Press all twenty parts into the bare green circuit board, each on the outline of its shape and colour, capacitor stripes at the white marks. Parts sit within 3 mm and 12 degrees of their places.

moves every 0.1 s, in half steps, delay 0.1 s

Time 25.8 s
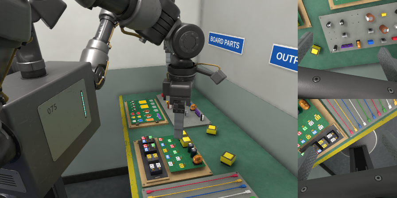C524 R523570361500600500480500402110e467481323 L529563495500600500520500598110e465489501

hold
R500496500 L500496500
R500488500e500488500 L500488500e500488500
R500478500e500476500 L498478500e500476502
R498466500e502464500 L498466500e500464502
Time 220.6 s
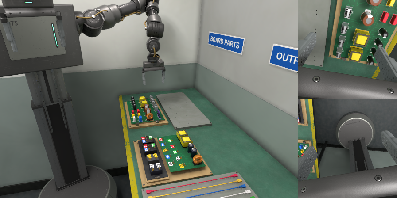C524 R427522390500600500413500450110e361433405 L509595511501600500402501481107e506487560

L509484414
L508494432
L504498450
L502500468
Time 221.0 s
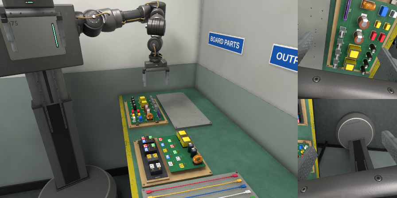C524 R427522390500600500413500450110e361433405 L511592495500600501402500480110e515501552

L501500484
L499500494
hold
hold
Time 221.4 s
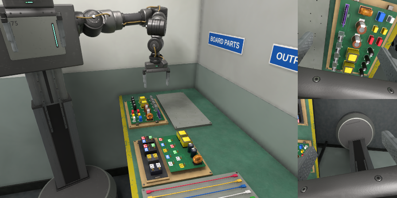C524 R427522390500600500413500450110e361433405 L512592492500600501402501480110e517507549

hold
hold
hold
hold
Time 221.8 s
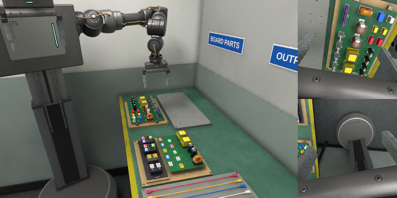C524 R427522390500600500413500450110e361433405 L512592492500600501402501480110e517507549

hold
hold
hold
hold
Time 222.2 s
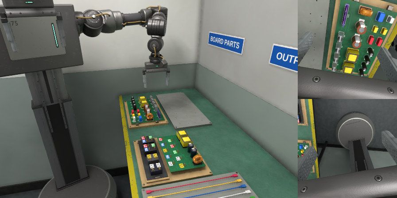C524 R427522390500600500413500450110e361433405 L512592492500600501402501480110e517507549

done
